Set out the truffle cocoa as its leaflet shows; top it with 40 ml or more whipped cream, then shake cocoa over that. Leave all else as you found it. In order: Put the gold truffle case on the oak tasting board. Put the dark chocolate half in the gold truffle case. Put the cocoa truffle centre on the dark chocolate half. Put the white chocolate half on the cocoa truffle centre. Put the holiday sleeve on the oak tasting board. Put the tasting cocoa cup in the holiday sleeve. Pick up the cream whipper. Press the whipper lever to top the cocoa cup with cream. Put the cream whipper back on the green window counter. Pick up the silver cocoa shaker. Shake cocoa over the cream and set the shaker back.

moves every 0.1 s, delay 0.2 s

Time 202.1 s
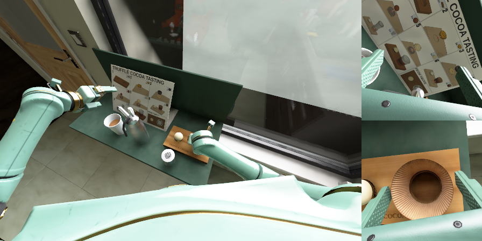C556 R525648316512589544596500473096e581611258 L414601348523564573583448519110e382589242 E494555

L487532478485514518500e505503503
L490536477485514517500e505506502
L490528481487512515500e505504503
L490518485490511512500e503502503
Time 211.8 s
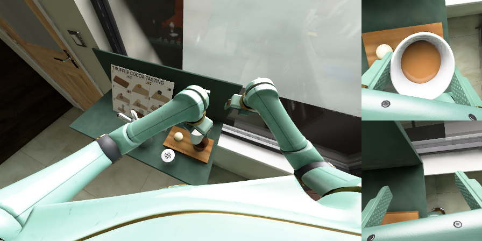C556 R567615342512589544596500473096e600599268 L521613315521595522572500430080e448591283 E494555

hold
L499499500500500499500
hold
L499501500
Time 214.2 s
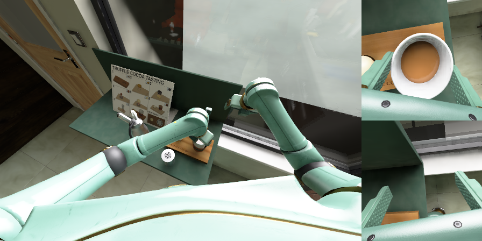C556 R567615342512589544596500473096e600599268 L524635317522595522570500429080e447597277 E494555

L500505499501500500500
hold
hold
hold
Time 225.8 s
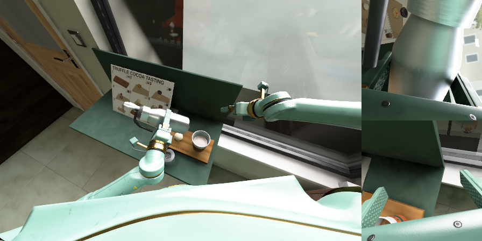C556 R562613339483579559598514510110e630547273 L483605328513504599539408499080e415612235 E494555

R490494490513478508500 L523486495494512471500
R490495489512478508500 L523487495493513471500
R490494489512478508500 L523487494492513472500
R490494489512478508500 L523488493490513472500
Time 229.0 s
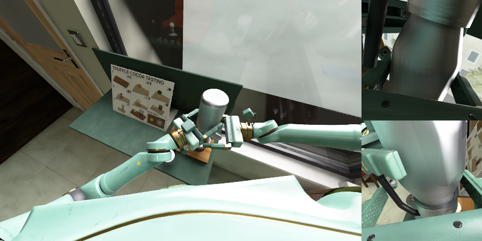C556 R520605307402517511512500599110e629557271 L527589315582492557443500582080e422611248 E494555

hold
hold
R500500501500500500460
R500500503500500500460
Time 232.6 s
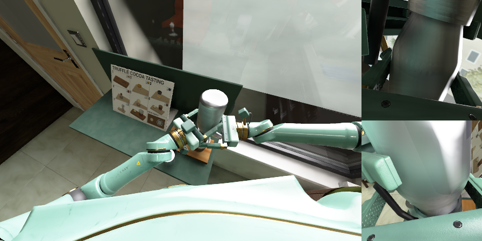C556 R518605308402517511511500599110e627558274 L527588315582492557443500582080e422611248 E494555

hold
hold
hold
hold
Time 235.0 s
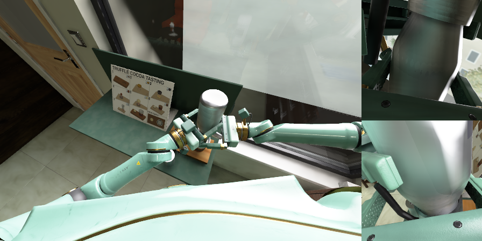C556 R518605308402517511512500599110e627558273 L527589315582492557443500582080e422611248 E494555

hold
hold
R512497498
R524495496
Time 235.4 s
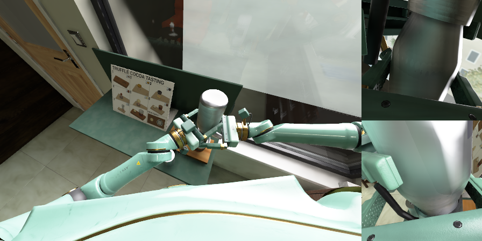C556 R518605308402517511512500599110e627558273 L527589315582492557443500582080e422611248 E494555

R532494495
R535494494
R537493495
R537493495 L499499500501499500500
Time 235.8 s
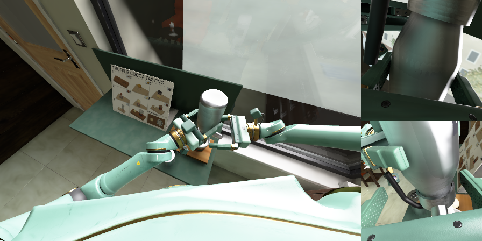C556 R530603306402517512512500599110e632552265 L527589315582492557443500582080e422611248 E494555

R532494496 L494500501506497505500
R525495496 L488502504511493510500
R513497498 L482503507516490515500e494500492
R504499499 L479504508519487518500e494501489
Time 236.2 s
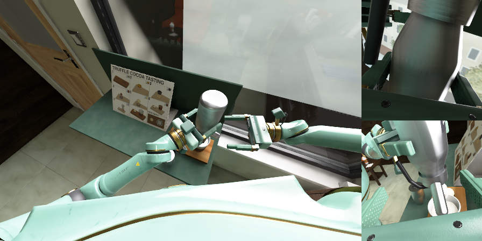C556 R543600305402517512512500599110e635546258 L525589316581493559441492580080e422611247 E494555

L477504509521487519500e495502487
L477505509521486520500e497503485
L477504508519487521500e495501488
L475505508518487523500
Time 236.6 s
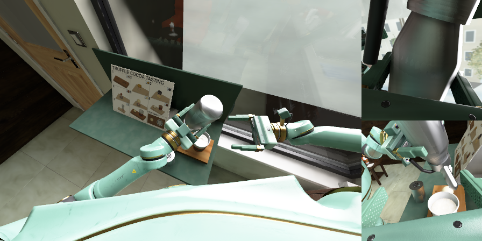C556 R545600304402517512512500599110e636545256 L515592320569495572436450558079e419612241 E494555

L474506509517487524500
L475507508516487525500
L476507508515487526500
L477507507514487527500
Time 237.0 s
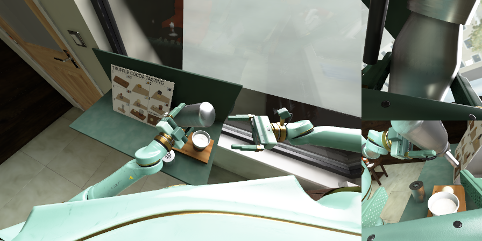C556 R545600304402517512512500599110e636545256 L506594323557498582448421534079e416612239 E494555

L477507507513488527500
L477508506512488527500
L476509506511488528500
L475510506509488529500
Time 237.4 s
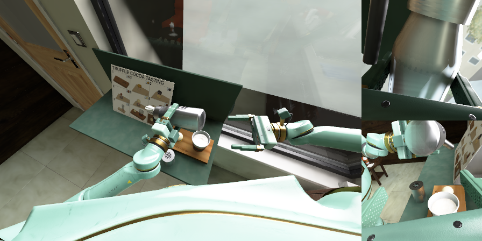C556 R545600304402517512512500599110e636545256 L496598326542501591480402509079e413611238 E494555

L475511505508488529500e492497504
L476512505507489529500
L477512504505489530500
L478512503503489531500
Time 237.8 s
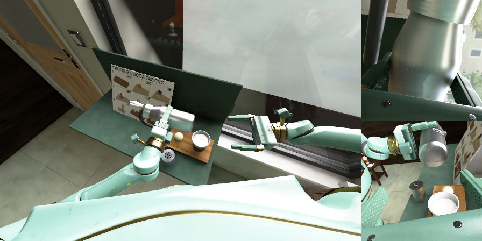C556 R545600304402517512512500599110e636545256 L485602328524502597523403497079e411610238 E494555

L478512503502489531500
L477513503501489531500
L477513503500489530500
L477513502498490530500
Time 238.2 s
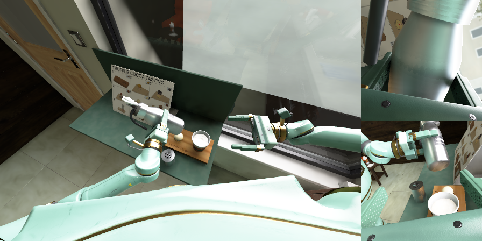C556 R545600304402517512512500599110e636545256 L474609330504506600568427502079e410609239 E494555

L477514502496490531500
L477513502496490530500e501499504
L475515502495490529500e499499504
L471518502494491528500e496498502
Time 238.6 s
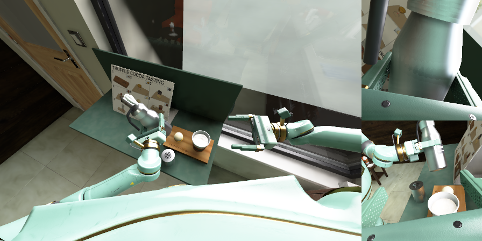C556 R545600304402517512512500599110e636545256 L464615331486508599592464516079e410609239 E494555

L463524503495493522500e489496499
L458528503496495516500e483493497
L463530503498497508500e485493497
L474530502e491495498
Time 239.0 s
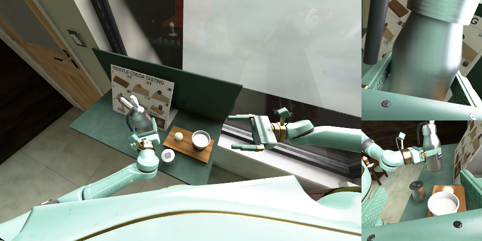C556 R545600304402517512512500599110e636545256 L449625332473509596596497528079e406607239 E494555

L486529501
L496525500
L500520499
L501514499
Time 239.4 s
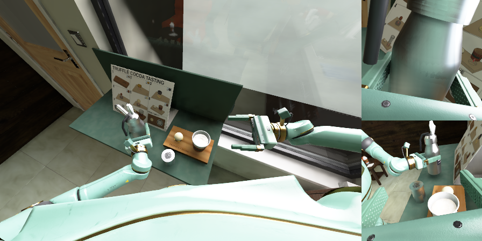C556 R545600304402517512512500599110e636545256 L442636333471509595596499529079e404606239 E494555

L500507499
hold
L500501499499500500500
hold
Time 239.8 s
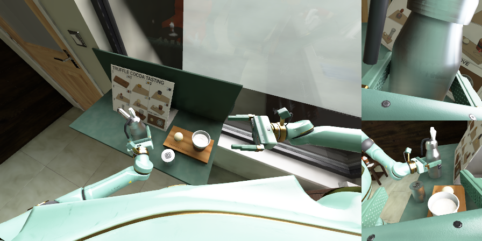C556 R545600304402517512512500599110e636545256 L442641333471508595596499529079e406608239 E494555

L500501499499500501531
hold
hold
hold
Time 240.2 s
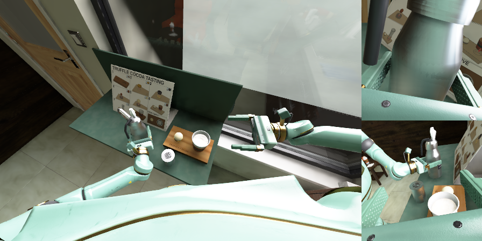C556 R545600304402517512512500599110e636545256 L442641333471508595596500529110e406608239 E494555

L500500500
hold
hold
hold
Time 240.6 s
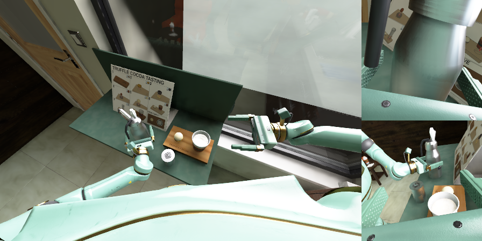C556 R545600304402517512512500599110e636545256 L442641333471509595596500529110e406608239 E494555

hold
hold
hold
R500486500 L504498484
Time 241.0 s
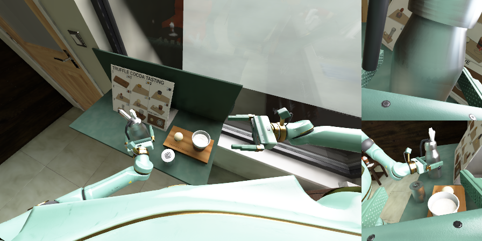C556 R545600304402517512512500599110e636545256 L442641333471509595596500529110e406608239 E494555

R500474500 L509496467
R500470498 L513495454
R500473498 L514495451501502500500
R500483500 L514496456501511499500e481491480
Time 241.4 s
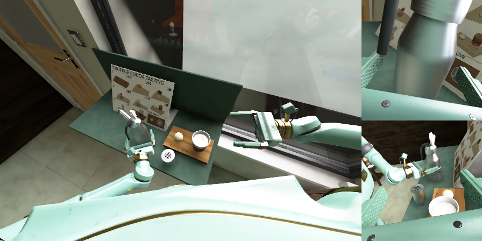C556 R545593305402517512512500599110e637543253 L445641324472509595596501529110e406608235 E494555

L513498464502520499500e467481492
L512500471502525500500
R499500500 L513502473502527500500
L516504475503528499500
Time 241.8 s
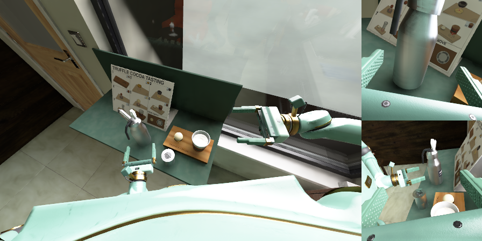C556 R545588305402517512512500599110e637540250 L451640307490508599600499510110e398605226 E494555

L519507476502528499500
L523511477502528500500
L527514478502526500500
L531519477501520500500
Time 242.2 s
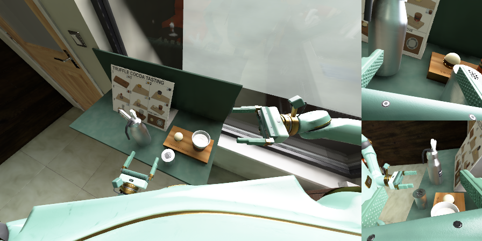C556 R545588305402517512512500599110e637540250 L460642295534505594594499466110e386595229 E494555

L534522477501514500500
L533521479
L527518484500503500500
L515510491
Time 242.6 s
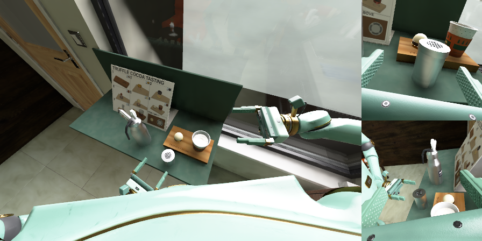C556 R545588305402517512512500599110e637540250 L471650287552503585585500448110e389598232 E494555

L505503497
L500501499
hold
hold
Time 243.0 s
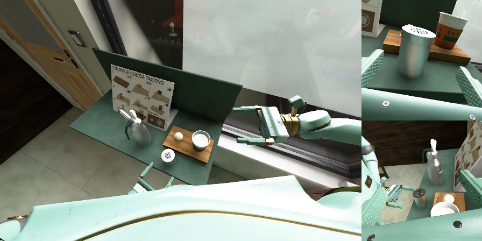C556 R545588305402517512512500599110e637540250 L477654284553503584585500447110e395603231 E494555

hold
R500499500
hold
hold
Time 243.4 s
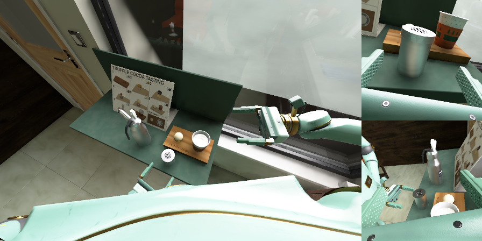C556 R545588305402517512512500599110e637540250 L477654284553503584584500446110e395603231 E494555

hold
L502501513500500500470
L505503527
L512503534e511505521
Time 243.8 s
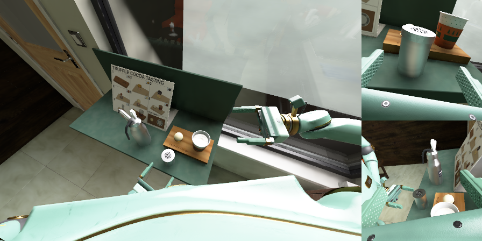C556 R545588305402517512512500599110e637540250 L477654284554504584584500446110e395603231 E494555

L517502533500500501500e515506522
L517501527
L513500520
L506500510
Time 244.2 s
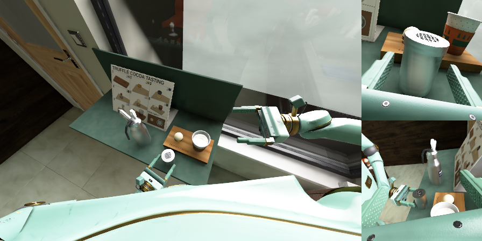C556 R545587305402517512512500599110e637540250 L482655298553503585585500447080e400605238 E494555

L502500503
hold
hold
hold
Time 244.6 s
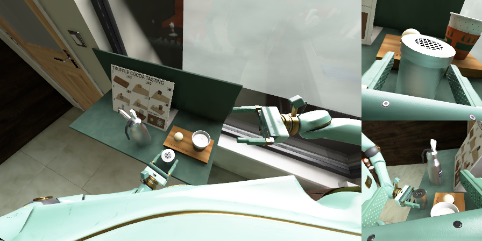C556 R545588305402517512512500599110e637540250 L485655302553504585585500447080e403606241 E494555

hold
hold
hold
hold
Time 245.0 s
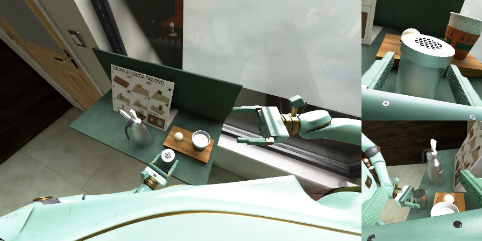C556 R545588305402517512512500599110e637540250 L485655302553504585585500447080e403606241 E494555

L500500499500500500466
hold
hold
hold
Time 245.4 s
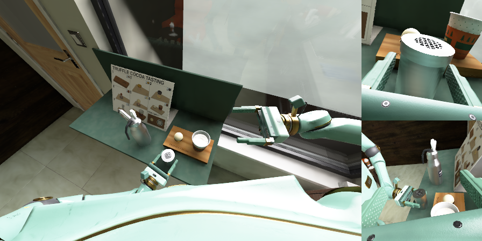C556 R545588305402517512512500599110e637540250 L485655301553504585585500447061e403606241 E494555

hold
hold
L500487500
L501475501
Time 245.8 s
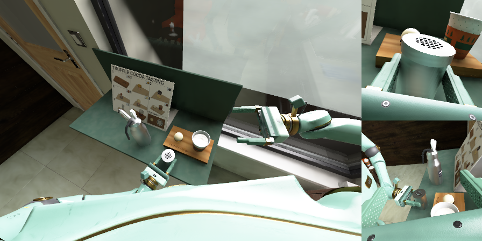C556 R545588305402517512512500599110e637540250 L485655301553504585585500447059e403606241 E494555

L506465504
L512462507500500498500
L519459511495501490500
L522461512489501482500
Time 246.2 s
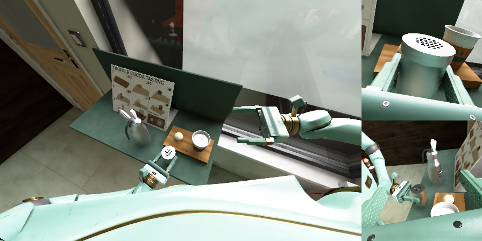C556 R545588305402517512512500599110e637540250 L488642303553504585585499447059e399603241 E494555

L520466510485502476500
L516473507483502474500e502500507
L512479505483502473500e502500506
L511482505482502473500
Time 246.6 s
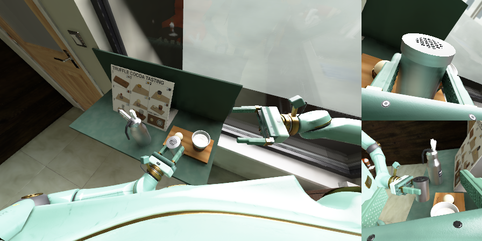C556 R545588305402517512512500599110e637540250 L496628307556503583577462449059e399603244 E494555

L511483505482502474500
L510483505482502475500
L509483504481503474500
L509483504481503474500
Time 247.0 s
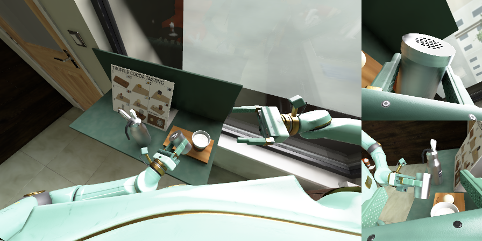C556 R545587305402517512512500599110e637540250 L500622309559502581557428460059e400603245 E494555

L510484504481502475500
L510484505481502475500
L510483505480503475500
L510482504480503475500e506502503
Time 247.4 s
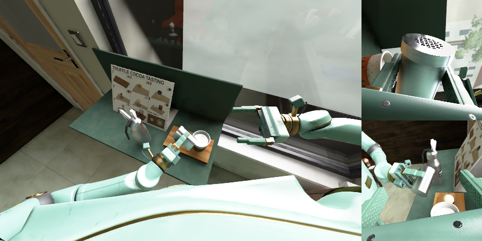C556 R545587305402517512512500599110e637540250 L504615311563501578523404483059e402604244 E494555

L510482504479503476500e507503503
L510483505480503476500e509504501
L510483504479503476500e509505500
L510483504479503477500e510504501
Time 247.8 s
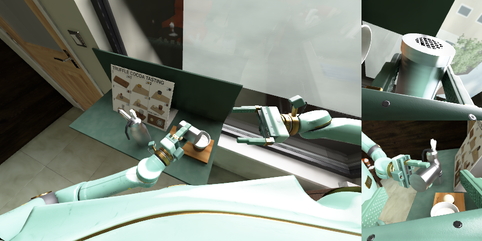C556 R545587305402517512512500599110e637540250 L509607314567500575482403516059e406606245 E494555

L510482505479504477500e510504503
L510482505479504476500e511503504
L510483504478503477500
L510483504477503478500
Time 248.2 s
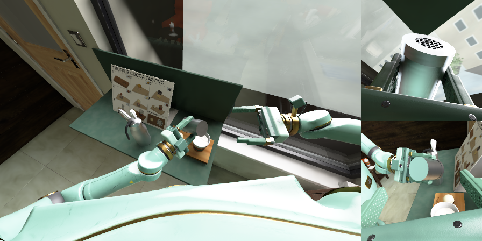C556 R545587305402517512512500599110e637540250 L514600316570499571453424545059e410608246 E494555

L510484504477504478500
L510484504478504477500
L509484504477504478500
L509483504477504478500
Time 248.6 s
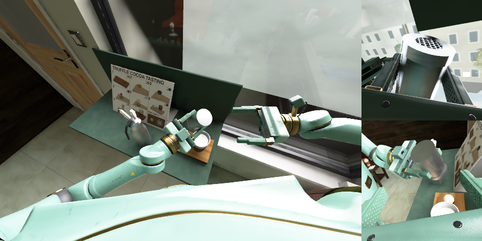C556 R545587305402517512512500599110e637540250 L517594317573499569437457565059e413609248 E494555

L510482505477504479500
L510483505477504480500
L509485504480503483500
L506489502485502486500
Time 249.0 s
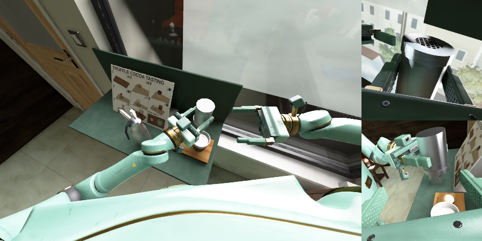C556 R545587305402517512512500599110e637540250 L522587319576497565435503576059e419610250 E494555

L503494501492501492500
hold
hold
hold
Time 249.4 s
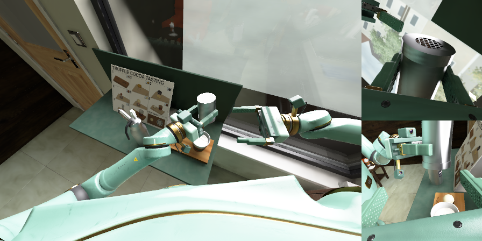C556 R545587305402517512512500599110e637540250 L524584320577497564439528574059e423611251 E494555

L500499499
hold
hold
hold
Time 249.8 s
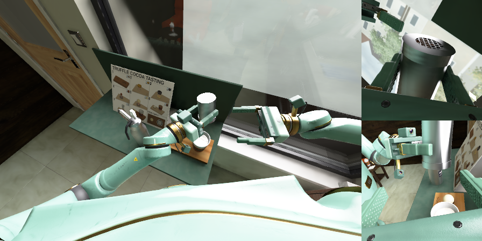C556 R545587305402517512512500599110e637540250 L524584320577497564439527574059e423611251 E494555

hold
hold
hold
hold
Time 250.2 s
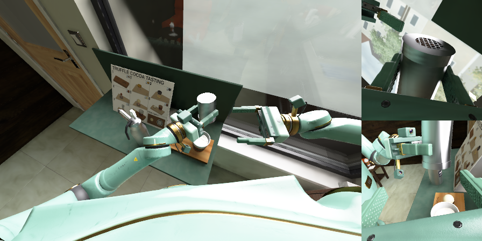C556 R545587305402517512512500599110e637540250 L524584320577497564439527574059e423611251 E494555

hold
hold
hold
hold
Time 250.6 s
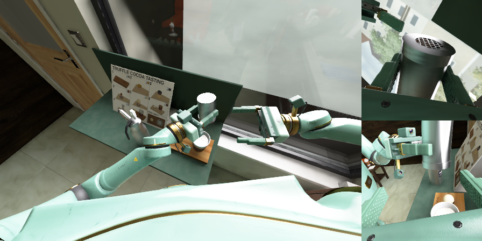C556 R545587305402517512512500599110e637540250 L524584320577497564439527574059e423611251 E494555

L503568501502497509500
L505621500505494516500
L501539492514497502500
L495421489520500485500
